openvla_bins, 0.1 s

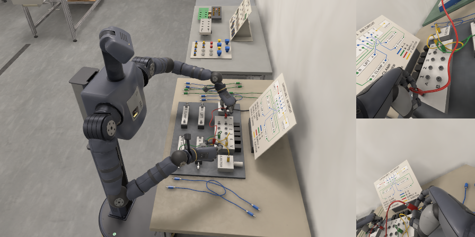R 173 116 1447, 36 -34 87, 93 22 -30, 2, tips 18 34 106, 19 57 109, 7 45 63, -10 43 56, -22 42 51. L 288 -28 1791, 7 80 60, -62 -44 65, 0, tips 18 -37 105, 19 -56 107, 6 -45 63, -10 -43 56, -22 -41 51. Base. Camera 1250, -4 -75 -66

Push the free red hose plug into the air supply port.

128 128 128 128 128 128 0 128 128 128 128 128 128 128 128 128 128 128 128 128 128 128 128 130 130 128 128 128 0 128 128 128 128 128 128 128 128 128 128 128 128 128 128 128 128 128 128
